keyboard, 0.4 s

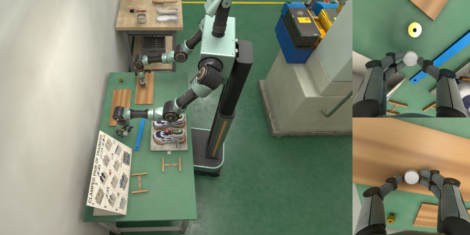R -246 1438 1262, 0 100 0, 28 0 -96, 38, tips 0 -28 146, 12 27 146, -12 27 146. L -317 1399 776, 0 100 0, 85 0 53, 24, tips 0 20 145, 12 -21 146, -12 -20 146. Base. Camera 2323, 2 84 54, 100 -2 0

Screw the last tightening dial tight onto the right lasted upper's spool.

R> f1 x6 thumb 0 5 0 index 0 -4 0 middle 0 -5 0 L> x15
